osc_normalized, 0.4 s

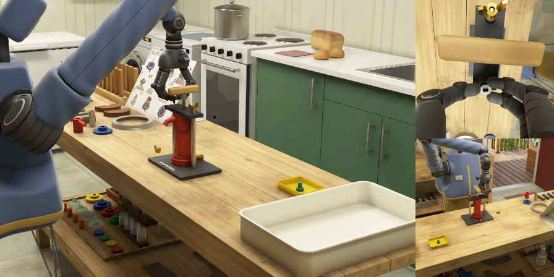R 623 30 228, -1 0 -100, -100 -6 1, 11, tips 0 -19 158, 15 14 160, -15 15 160. Camera -332 -1966 742, 46 84 -28, 88 -48 0

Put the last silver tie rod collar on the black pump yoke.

[-0.002, -0.003, -0.108, 0.000, 0.000, 0.000, 1.00, 0.000, 0.000, 0.000, 0.000, 0.000, 0.000, 0.000, 0.000, 0.000]
